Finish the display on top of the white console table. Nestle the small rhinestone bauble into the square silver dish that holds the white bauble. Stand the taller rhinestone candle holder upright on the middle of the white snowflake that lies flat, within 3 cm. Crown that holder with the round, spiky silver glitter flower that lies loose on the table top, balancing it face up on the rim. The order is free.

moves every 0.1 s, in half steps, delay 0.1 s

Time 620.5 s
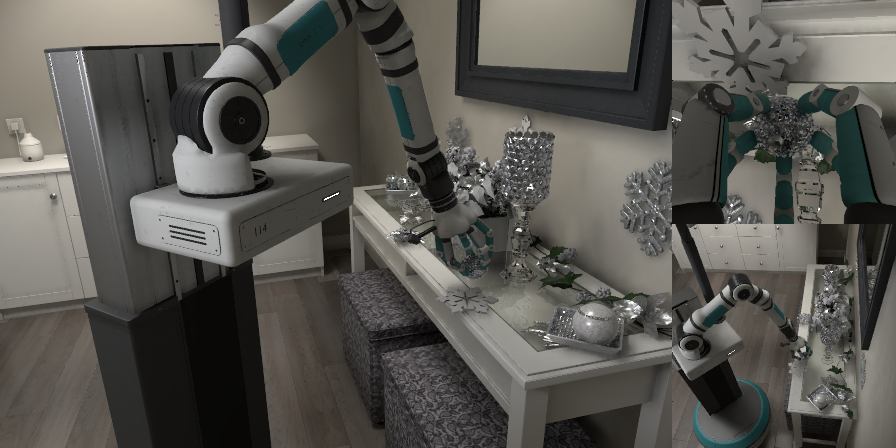C519 R575620517540591496565474571056t500465646i534489646m521529646r479529646l466489646e511473489

R534494443490494516500
R537492443489494519500
R542490440488494520500
R546488439489492521500
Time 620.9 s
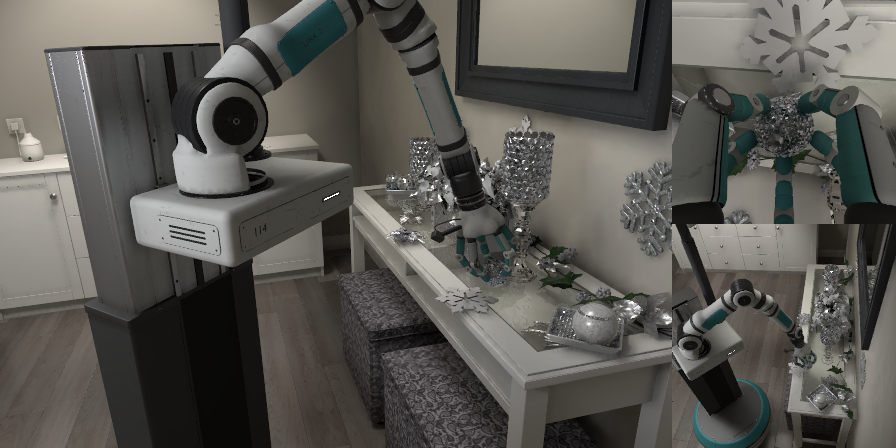C519 R583619505528595490564489576056t500465646i534489646m521529646r479529646l466489646e517473482

R552486436487492523500
R557482437486492524500
R563478441486492524500
R565478444486492524500
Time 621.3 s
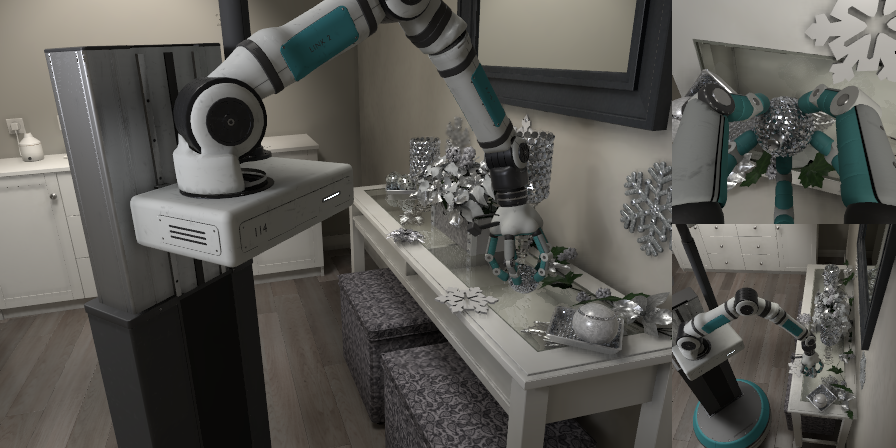C519 R595616491512598482560508580056t500465646i534489646m521529646r479529646l466489646e524478474

R572482449486492524500
R571490454487492523500
R558510464488494520500
R543528474490494516500
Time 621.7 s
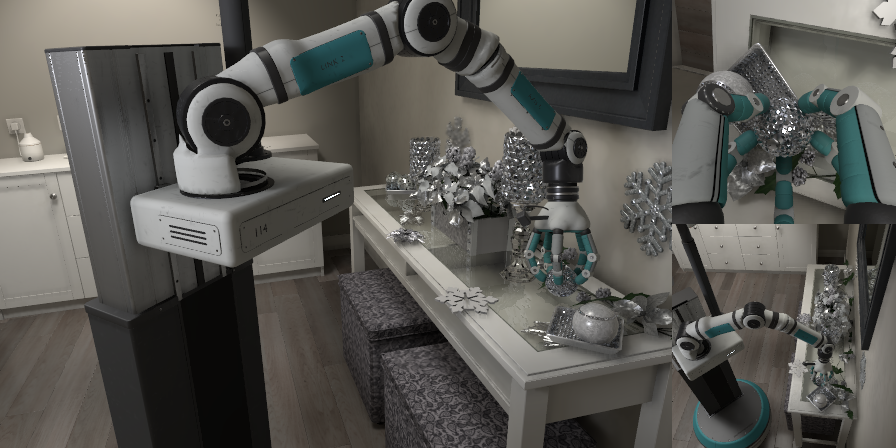C519 R611613480495596473552526581056t500465646i534489646m521529646r479529646l466489646e533492470

R519540482493496511500
R501540489495498504500
R495534494
R496526495
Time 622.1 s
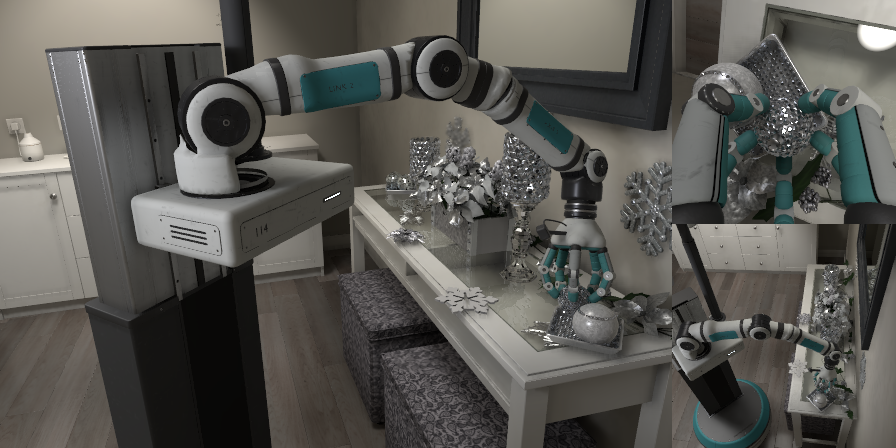C519 R614622477489594468548534581056t500465646i534489646m521529646r479529646l466489646e538509469

R496520495
R498516497
R499506498
hold
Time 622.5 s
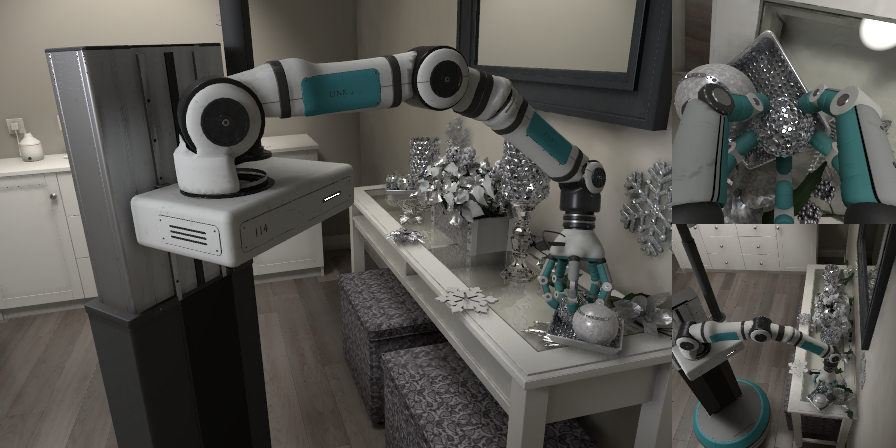C519 R614627476489594467548534581056t500464646i534489646m521529646r479529646l466489646e539513469

hold
hold
hold
hold
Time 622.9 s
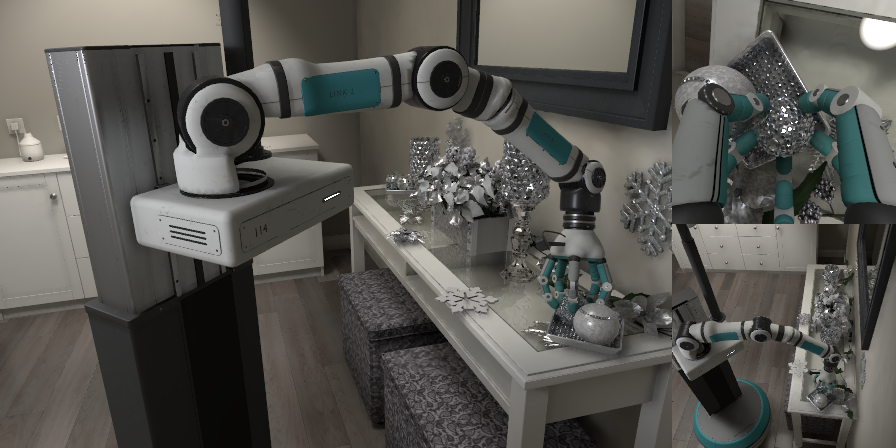C519 R614627476489594468548533581056t500464646i534489646m521529646r479529646l466489646e539513469

hold
hold
hold
hold
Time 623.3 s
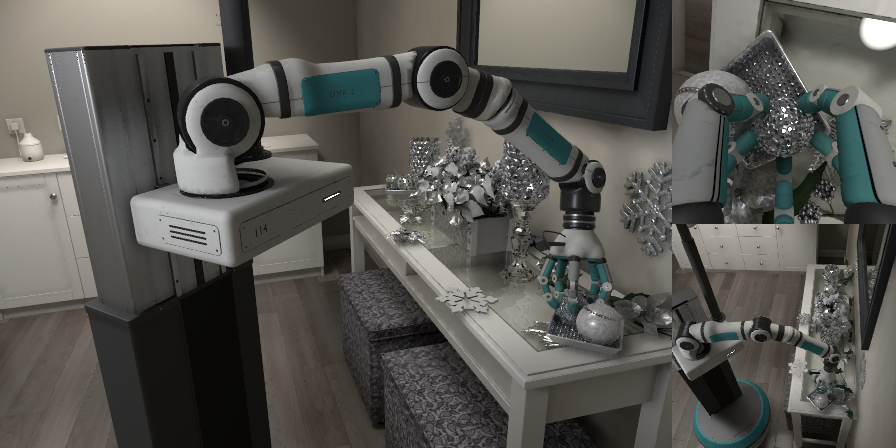C519 R614627476489594468548533581056t500464646i534489646m521529646r479529646l466489646e539513469

hold
Rt500506498i492503497m495494498r505494498l508503497
Rt500502499i498501499m498498499r501498499l502501499
Rt500499500i501500500m500501500r499500500l499500500
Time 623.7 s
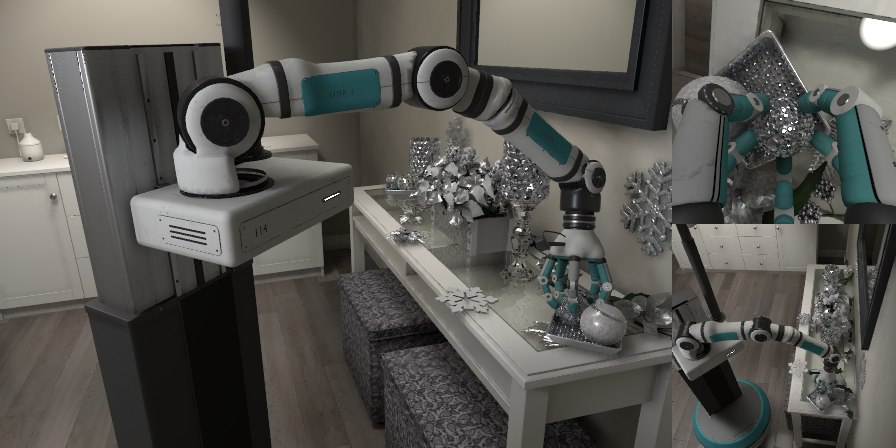C519 R614627476489594468548533581056t500464646i534489646m521529646r479529646l466489646e539513469

Rr500501500
Rt500499500m501501500r500501500
Rt500499500i501500500r500501500l499500500
Rt500498500m501501500r499501500
